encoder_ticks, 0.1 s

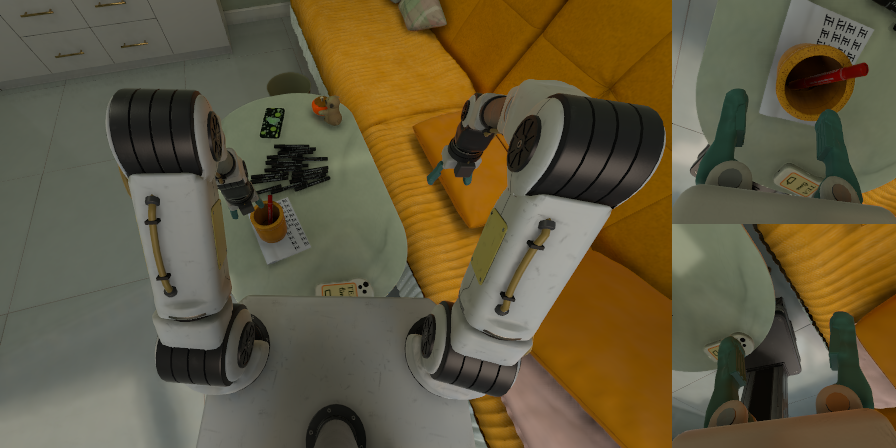R joints 13 23 1 107 -1 50 -12, 452 -264 746, 0 0 -100, 0 -100 0, 72. L joints -3 32 -13 122 11 17 12, 428 248 638, 16 9 -98, 50 -87 0, 58. Torso joints 429. Camera 8 1 1313, 49 1 -87, 2 -100 0
2198,2310,2060,3262,2042,2620,1913,72,2011,2407,1899,3440,2169,2245,2189,58,429

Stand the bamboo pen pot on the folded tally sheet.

2198,2310,2060,3262,2042,2620,1913,72,1982,2352,1869,3449,2149,2300,2207,72,429
